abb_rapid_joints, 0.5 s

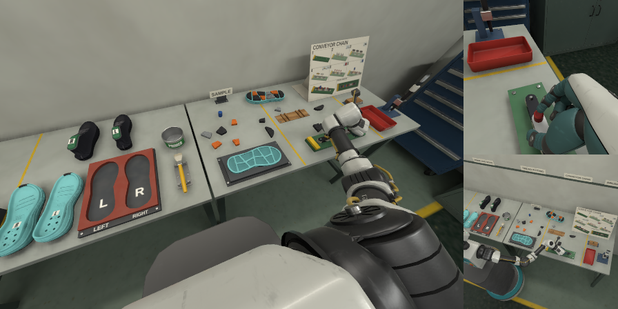R joints 18 51 60 0 -70 126, 393 -774 59, 44 -35 -83, -60 -80 1, 15, tips 15 27 124, 16 70 125, 7 44 74, -10 40 66, -21 39 59. Torso joints 332. Base. Camera 78 -27 602, 53 -21 -82, -35 -94 1
MoveAbsJ [18.0,50.8,59.8,0.5,-70.2,126.2], vmax, fine, tool0;
g_MoveTo 14.7;
Set_thumb [15.1,26.9,124.4];
Set_index [15.6,69.6,124.9];
Set_middle [6.7,43.6,74.1];
Set_ring [-9.5,39.7,65.9];
Set_little [-21.0,38.8,59.3];
Set_torso [332.1];
Set_base [0.0,0.0,0.0];

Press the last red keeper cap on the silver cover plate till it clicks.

MoveAbsJ [16.1,52.3,62.5,3.1,-71.3,126.5], vmax, fine, tool0;
g_MoveTo 0.0;
Set_thumb [16.3,38.4,121.3];
Set_index [17.0,59.4,122.8];
Set_middle [6.7,43.6,71.1];
Set_ring [-9.5,39.7,62.9];
Set_little [-20.1,38.8,56.1];
